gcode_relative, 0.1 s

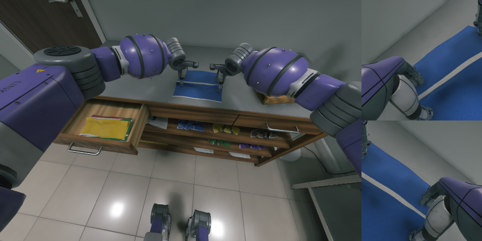R 697 -113 815, 1 0 -100, 100 0 1, 60, tips 15 9 125, 21 82 126, 4 86 125, -13 85 122. L 704 73 816, 1 0 -100, -100 5 -1, 53, tips 15 -15 125, 21 -81 126, 4 -85 125, -13 -87 122. Base. Head 8 56. Camera 175 10 1225, 55 8 -83, 14 -99 0

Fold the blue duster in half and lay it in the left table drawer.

T1 G91 G1 X0.0 Y0.0 Z0.0 A0.0 B0.0 C0.0 S42.8
T1 M100 (thumb) 0.1 1.0 0.1
T1 M100 (index) 0.0 -2.0 -1.0
T1 M100 (middle) 0.0 -1.4 0.1
T1 M100 (ring) 0.0 -3.2 0.0
T2 G91 G1 X0.0 Y0.0 Z0.0 A0.0 B0.0 C0.0 S46.7
T2 M100 (thumb) -1.7 18.3 3.0
T2 M100 (index) 0.0 -6.2 0.8
T2 M100 (middle) 0.0 -3.7 1.3
T2 M100 (ring) 0.0 -2.1 0.0
